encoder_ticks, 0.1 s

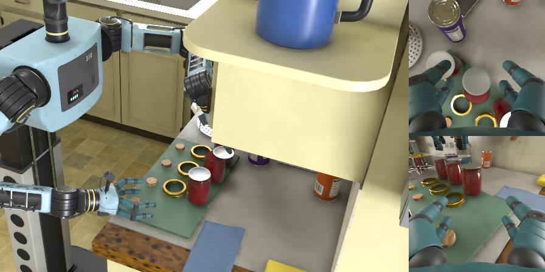R joints -38 28 2 131 88 -30 22, 394 -137 78, 70 69 -21, 70 -71 0, 89, tips 19 -52 131, 19 52 131, -19 52 131, -19 -52 131. L joints 87 29 -87 99 -120 101 15, 542 135 164, 38 30 -87, 62 -79 0, 79, tips 19 48 131, 19 -47 131, -19 -47 131, -19 48 131. Torso joints 783. Base. Camera 905 -1123 1041, -28 78 -56, 93 37 7
1616,2367,2067,3541,3050,1707,2298,89,19,-52,131,19,52,131,-19,52,131,-19,-52,131,3041,2378,1060,3170,680,3192,2214,79,19,48,131,19,-47,131,-19,-47,131,-19,48,131,783,0,0,2048

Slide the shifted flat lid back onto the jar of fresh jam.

1617,2367,2067,3541,3049,1707,2298,89,19,-53,131,19,52,131,-19,52,131,-19,-52,131,3018,2377,1043,3166,658,3168,2223,78,19,48,131,19,-47,131,-19,-48,131,-19,48,131,783,0,0,2048
